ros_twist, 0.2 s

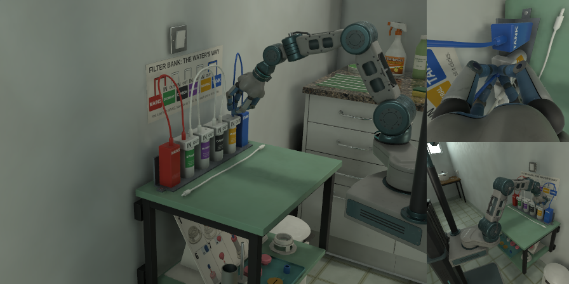R 723 96 172, 54 20 -82, -76 53 -37, 7, tips 0 -12 157, 11 0 156, 0 14 157, -15 0 157. Camera -655 1367 719, 72 -61 -34, -64 -76 1

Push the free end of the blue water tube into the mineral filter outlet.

twist: {linear: {x: 0.002, y: -0.001, z: -0.020}, angular: {x: -0.03, y: 0.02, z: 0.00}}
gripper: {position: 0.000}
thumb: {thumb_x: 0.000, thumb_y: 0.000, thumb_z: 0.000}
index: {index_x: 0.000, index_y: 0.000, index_z: 0.000}
middle: {middle_x: 0.000, middle_y: 0.000, middle_z: 0.000}
ring: {ring_x: 0.000, ring_y: 0.000, ring_z: 0.000}
